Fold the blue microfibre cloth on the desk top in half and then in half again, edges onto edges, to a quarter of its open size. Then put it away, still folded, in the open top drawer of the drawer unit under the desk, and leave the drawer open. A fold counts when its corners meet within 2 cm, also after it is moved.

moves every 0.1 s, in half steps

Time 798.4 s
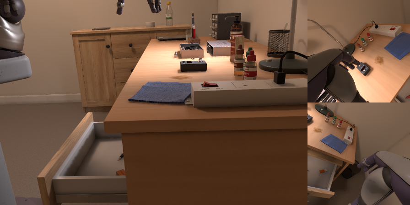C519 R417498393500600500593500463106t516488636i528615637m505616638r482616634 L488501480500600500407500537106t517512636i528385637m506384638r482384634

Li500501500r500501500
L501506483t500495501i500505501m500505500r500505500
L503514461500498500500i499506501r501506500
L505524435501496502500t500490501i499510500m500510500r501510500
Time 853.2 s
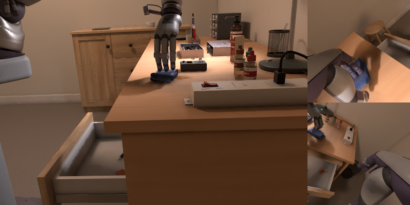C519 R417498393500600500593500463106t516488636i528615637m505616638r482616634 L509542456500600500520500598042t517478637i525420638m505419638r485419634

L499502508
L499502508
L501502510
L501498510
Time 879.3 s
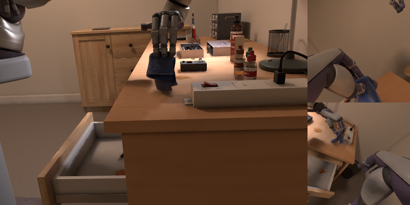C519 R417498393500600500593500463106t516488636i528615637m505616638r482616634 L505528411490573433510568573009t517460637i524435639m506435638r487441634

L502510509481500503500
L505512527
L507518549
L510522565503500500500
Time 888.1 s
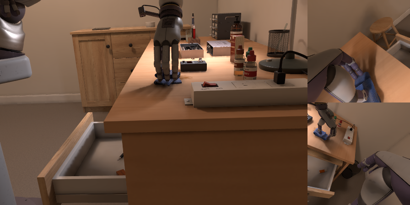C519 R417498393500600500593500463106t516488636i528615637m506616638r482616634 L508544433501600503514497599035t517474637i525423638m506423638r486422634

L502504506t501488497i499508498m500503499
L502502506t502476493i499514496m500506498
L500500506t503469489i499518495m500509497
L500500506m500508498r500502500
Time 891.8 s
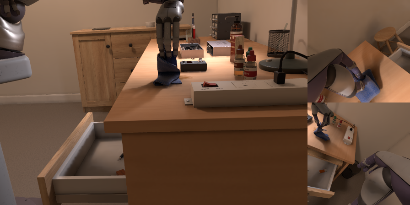C519 R417498393500600500593500463106t516488636i528615637m506616638r482616634 L509532443498599490514510598000t517455636i523438638m505439637r488443634

Lt500501500i500504499m500499500
L502500509497500500500i500503499r500499500
L503500519496500501500t500502501i500502500m500500501r500502500
L503502526493500501500t500498501i499505500m500504501r500504500
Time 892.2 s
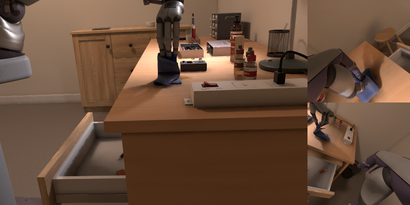C519 R417498393500600500593500463106t516488636i528615637m505616638r482616634 L510532445498599487514513598002t516457636i523439638m506438638r488444634

L505506527490500501500
L505510530488500502500t500495500i499507499m500505500
L505514527488500502500t500493499i499508498m500506499
L502514521490500501500t500498499m500507499
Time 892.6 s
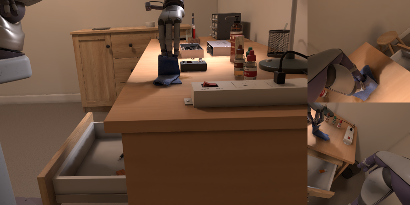C519 R417498393500600500593500463106t516488636i528615637m506616638r482616634 L510534451497598479514521597000t516457638i523442639m506442639r488447634

L503514516491500502500t501492498m500503499
L501510510t502478492i499514495m500506496
L500504503t504465485i498520491m500509494
L500500500t505461481i498523489m500511493
Lt505462482
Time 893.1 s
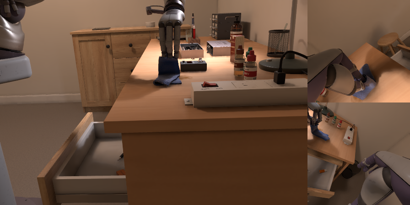C519 R417498393500600500593500463106t516488636i528615637m506616638r482616634 L511535453496597476514524596000t516456638i523443639m505444638r488447634

hold
L498506510496500501500
L496512519490500501500
L495520528487500500500
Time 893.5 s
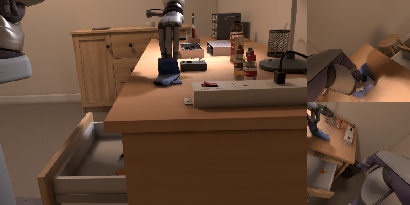C519 R417498393500600500593500463106t516488636i528615637m505616638r482616634 L510537455496596472514528595000t516455638i523443639m505443638r488447634

L495524531486500502500
L496528529486500502500
L498528525487500503500
L498524520490500503500
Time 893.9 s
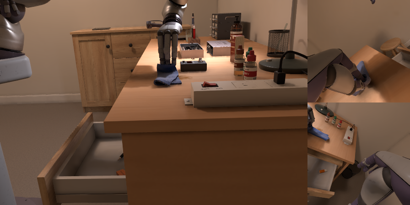C519 R417498393500600500593500463106t516488636i528615637m506616638r482616634 L509543461494592462513538592000t516455638i523443639m505443638r488447634

L500518513493500501500i498521491m500511494
L500512506496500501500t504470486i498519492m500508495r500498500
L501504504t502484494i499510496m500504498r500497500
L501500504t501501498i500497499m500495499r499490500
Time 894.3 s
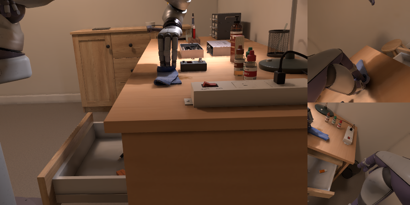C519 R417498393500600500593500463106t516488636i528615637m506616638r482616634 L509545462494591460513541590000t516456637i523442639m505443638r488445634

L501500504t500501500m500499500r500496500
L501500504t501504500i501495499m500494500r499493500
L501500504i500498499m500497500r500498500
L501500504t501508499i501493499m500491500r499493500
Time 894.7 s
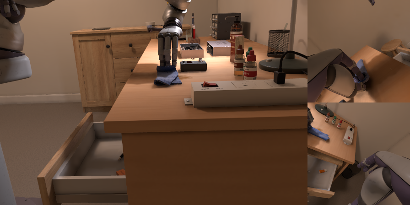C519 R417498393500600500593500463106t516488636i528615637m505616638r482616634 L509545463494591460513541591005t517459637i523437638m506438638r487438634

L500500506t500501499i500498500m500499500r500498500
Lt500505500i500495500m500495500r499494500
L500500503i500498500m500498500r500497500
L501500504t500508500i501493500m500492500r499492500
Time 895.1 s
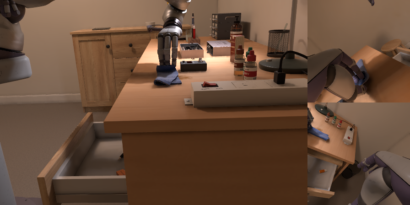C519 R417498393500600500593500463106t516488636i528615637m506616638r482616634 L509545464494591460513541591016t517464637i524432637m505432638r487432634

L501500504t500502500i500499500m500499500r500498500
L501488502507500499500t500506500i500495501m500495500r499494500
L501474502517500496500t500502500i500499500m500498500r500498500
L500462497527500495500t500507500i501493500m500492500r499493500
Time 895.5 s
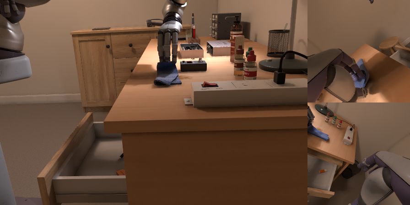C519 R417498393500600500593500463106t516488636i528615637m506616638r482616634 L510541465496595468513532594025t517470637i524428638m506427638r486427634

L499462493535500494500t500501500i500499500m500499500r500499500
L500466472537500495500t500505500i501494500m500495500r500495500
L500476450536500496500t500501500i500499500m500499500r500499500
L501486439527500495500t500507500i501493500m500493500r499493500
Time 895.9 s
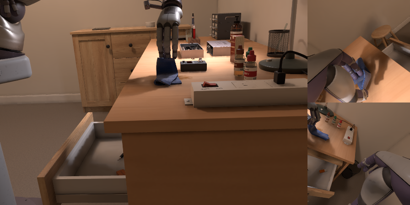C519 R417498393500600499593500463106t516488636i528615637m505616638r482616634 L510535459499600493514507599034t517473637i525423638m506423638r486422634

L502494443519500497500t500510500i501490500m500490500r499490500
L502498465510500499500
Lt500506500
hold
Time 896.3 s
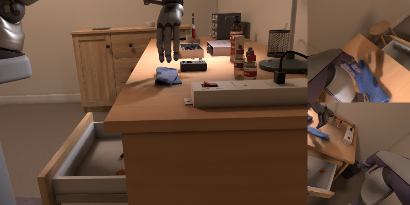C519 R417498393500600500593500463106t516488636i528615637m506616638r482616634 L510535453500600500514500599053t516483637i526414638m506413638r485413634

L500500500
hold
hold
L500500497504494499500i500501500m500501500r500501500
L500500494510484499500t500499500i500502500m500502500r500502500
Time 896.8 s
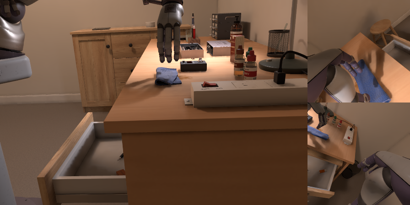C519 R417498393500600500593500463106t516488636i528615637m506616638r482616634 L510535452500600502510498599054t516484637i526414638m505414638r485413634

L502500493514476498500
L504500492514472498500t500498500i500502500m500502500r500502500
L505500490513468500500t500495500i500502500
L505502490514466501500t500498500m500502500r500502500
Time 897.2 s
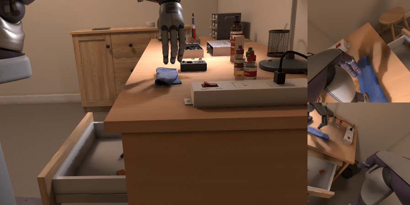C519 R417498393500600500593500463106t516488636i528615637m505616638r482616634 L511535451498599512488488598048t517480637i525416638m505416638r485415634

L505498490514466501500t500496500i500502500
L505498490511466501500t500491499i500506499m500504499r500502500
L505500490507466502500t500498500i500501500m500501500
L504502492507468502500t500501500
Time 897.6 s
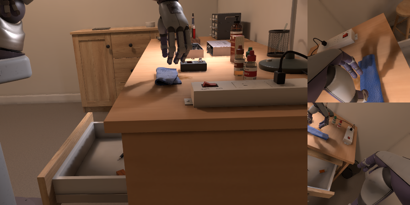C519 R417498393500600500593500463106t516488636i528615637m505616638r482616634 L512535449492598518464480591040t517475637i525419638m506418638r485417634

L505500493507466502500i500499500
L506500492504464502500m500501500r500501500
L506500492503464500500i500501500m500501500
L505500493503466500500i500499500m500501500r500501500
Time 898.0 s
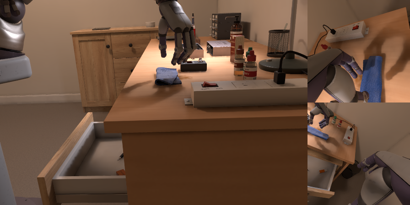C519 R417498393500600500593500463106t516488636i528615637m506616638r482616634 L513535448486597519441476577043t516478637i525419638m505419638r485418634

L505500493501466502500i500500501
L505500493501464502500
L505500493502464499500i500501500
L505500493502464499500
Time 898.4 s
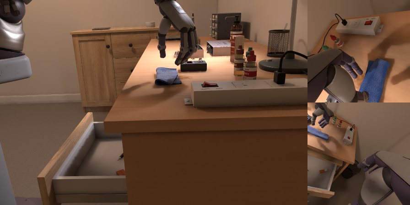C519 R417498393500600500593500463106t516488636i528615637m505616638r482616634 L514535446481597515423475559043t516478637i525419638m505419638r485418634

L505502496497464497500
L505504496498464494500
L505504496497466490500
L506506495494468487500
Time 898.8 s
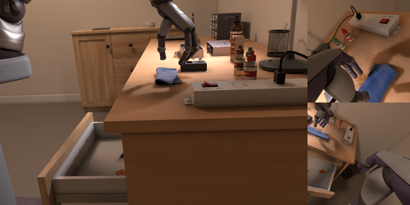C519 R417498393500600500593500463106t516488636i528615637m505616638r482616634 L515535445483598508409481538042t516478637i525420638m506419638r485418634

L502506496494470487500
L500508494494474487500
L500506494494474484500
L502508496496474483500
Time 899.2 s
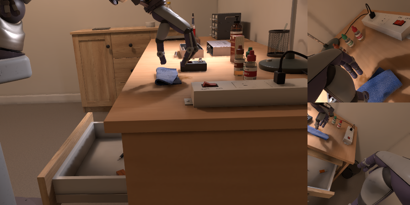C519 R417498393500600500593500463106t516488636i528615637m505616638r482616634 L515537444492600502402492519043t516478637i525420638m505419638r485418634

L502504493497482487500
hold
hold
L501502502499500498500
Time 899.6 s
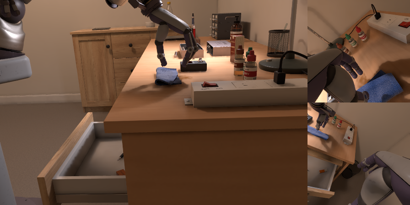C519 R417498393500600500593500463106t516488636i528615637m506616638r482616634 L515538443496600501401496513043t516478637i525420638m505419638r485418634

L500514503499500496500
L497528503498500494500
L496532501
L498530501499500498500
